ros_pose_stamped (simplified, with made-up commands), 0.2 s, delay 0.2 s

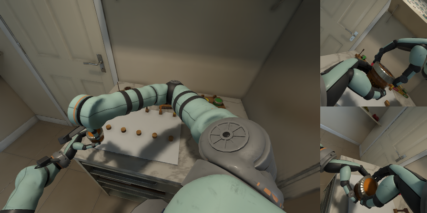R 439 -123 184, -1 1 -100, 98 -19 -1, 51, tips 13 8 104, 18 72 105, 3 71 105. L 439 -123 147, -50 -86 -3, -86 50 0, 42, tips 13 -12 104, 17 -67 105, 3 -66 105. Base. Head -48 41. Camera 74 -64 588, 48 -56 -68, -74 -67 3
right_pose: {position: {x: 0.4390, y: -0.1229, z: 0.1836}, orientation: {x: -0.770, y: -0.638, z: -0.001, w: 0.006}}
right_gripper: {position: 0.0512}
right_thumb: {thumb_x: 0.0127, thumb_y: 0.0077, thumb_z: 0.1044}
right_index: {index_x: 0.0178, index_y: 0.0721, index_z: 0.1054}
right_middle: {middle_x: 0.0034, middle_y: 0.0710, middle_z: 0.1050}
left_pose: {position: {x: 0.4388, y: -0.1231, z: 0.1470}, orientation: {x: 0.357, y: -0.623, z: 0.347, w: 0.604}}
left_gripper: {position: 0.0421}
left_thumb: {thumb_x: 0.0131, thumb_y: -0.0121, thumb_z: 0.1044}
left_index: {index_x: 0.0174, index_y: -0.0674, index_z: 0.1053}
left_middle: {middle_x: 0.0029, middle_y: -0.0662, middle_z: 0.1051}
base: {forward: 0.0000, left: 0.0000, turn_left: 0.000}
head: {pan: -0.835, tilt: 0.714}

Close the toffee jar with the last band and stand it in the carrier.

right_pose: {position: {x: 0.4381, y: -0.1232, z: 0.1851}, orientation: {x: -0.862, y: -0.507, z: 0.003, w: 0.002}}
right_gripper: {position: 0.0367}
right_thumb: {thumb_x: 0.0139, thumb_y: 0.0291, thumb_z: 0.1015}
right_index: {index_x: 0.0163, index_y: 0.0584, index_z: 0.1044}
right_middle: {middle_x: 0.0037, middle_y: 0.0619, middle_z: 0.1033}
left_pose: {position: {x: 0.4397, y: -0.1217, z: 0.1478}, orientation: {x: 0.357, y: -0.623, z: 0.347, w: 0.603}}
left_gripper: {position: 0.0270}
left_thumb: {thumb_x: 0.0142, thumb_y: -0.0340, thumb_z: 0.1000}
left_index: {index_x: 0.0173, index_y: -0.0541, index_z: 0.1030}
left_middle: {middle_x: 0.0033, middle_y: -0.0579, middle_z: 0.1033}
base: {forward: 0.0000, left: -0.0001, turn_left: 0.000}
